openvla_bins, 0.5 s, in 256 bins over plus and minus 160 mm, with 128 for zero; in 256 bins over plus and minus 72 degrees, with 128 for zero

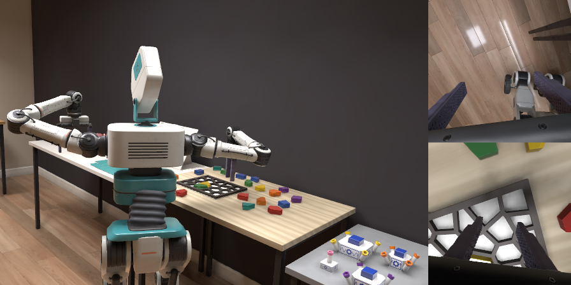R 88 194 2117, -7 98 19, 29 20 -94, 63. L -694 33 1893, -5 98 19, 87 -5 50, 128. Base. Camera 656, 5 -98 -19

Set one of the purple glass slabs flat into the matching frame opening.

239 134 131 125 178 137 126 128 128 128 128 128 128 255 128 128 128
